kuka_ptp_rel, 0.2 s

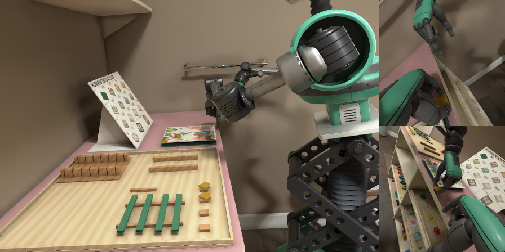R joints -9 62 24 97 108 -78 -66, 413 -407 52, 2 17 -98, 50 85 16, 53, tips 15 0 124, 15 93 125, 6 43 74, -10 40 66, -21 39 59. L joints 71 -6 -75 71 60 -57 -5, 457 -249 26, 1 -3 -100, -25 97 -3, 11, tips 16 -29 124, 15 -65 125, 7 -45 62, -10 -43 56, -22 -42 51. Torso joints 203. Base. Camera 149 1081 385, 31 -92 -26, -95 -30 -7

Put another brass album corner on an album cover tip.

R: PTP_REL {A1 0.03, A2 0.01, A3 -0.07, A4 -0.03, A5 0.00, A6 0.02, A7 -0.01}
R: GRIP(53.2)
L: PTP_REL {A1 0.37, A2 0.11, A3 -0.51, A4 -0.15, A5 0.60, A6 0.34, A7 -0.24}
L: GRIP(0.0)
L: SET_thumb({thumb_x -1.7, thumb_y 0.0, thumb_z 0.0})
